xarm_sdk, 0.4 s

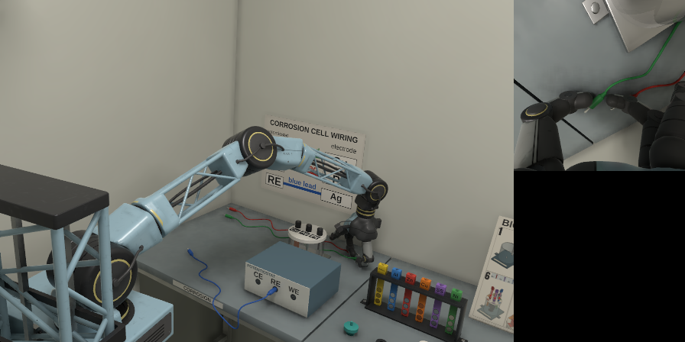R 899 -350 806, 9 8 -99, 71 69 13, 21, tips 0 -23 158, 30 124 157, 0 21 160, -30 124 157. Base. Camera -601 -666 1597, 86 40 -31, 44 -90 5
arm.set_servo_cartesian([899.0, -349.5, 806.4, 172.7, 0.2, 133.9])
arm.set_gripper_position(116)
arm.move_thumb(0.0, -23.1, 157.7)
arm.move_index(30.3, 124.3, 157.4)
arm.move_middle(0.0, 21.0, 159.7)
arm.move_ring(-30.3, 124.3, 157.3)
base.move(0.0, 0.0, 0.0)

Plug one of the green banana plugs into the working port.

arm.set_servo_cartesian([903.1, -352.3, 806.1, 172.7, 0.2, 133.9])
arm.move_thumb(0.0, -23.4, 157.9)
arm.move_index(30.3, 124.0, 157.8)
arm.move_middle(0.0, 21.8, 159.6)
arm.move_ring(-30.3, 124.0, 157.7)
base.move(0.2, 0.0, 0.0)
